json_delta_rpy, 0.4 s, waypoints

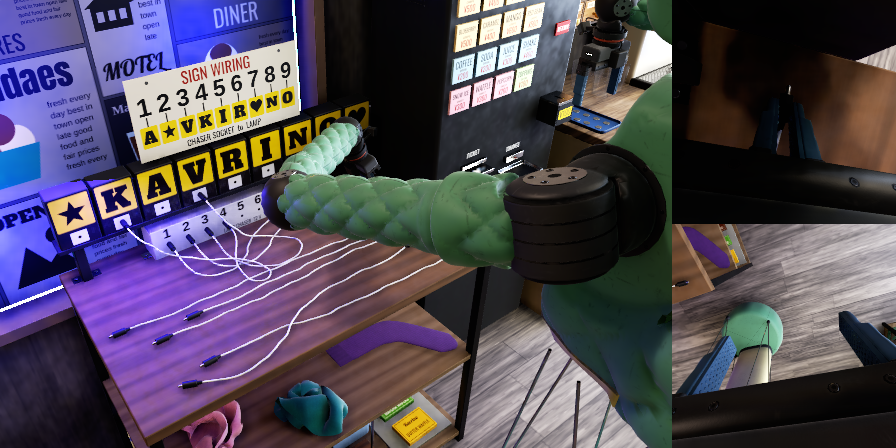R 508 -402 365, 0 0 -100, 0 -100 0, 110. L 931 -61 26, 3 -42 -91, -100 -7 0, 12. Base. Camera -305 800 928, 71 -42 -57, -53 -85 -2

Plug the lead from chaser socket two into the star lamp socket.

{"right": {"position": {"x": -1.1, "y": 0.2, "z": 0.7}, "rotation": {"roll": -0.1, "pitch": 0.0, "yaw": 0.0}}, "left": {"position": {"x": -29.4, "y": 52.9, "z": 66.7}, "rotation": {"roll": 0.2, "pitch": -0.2, "yaw": 6.5}, "grip": 0.00}}
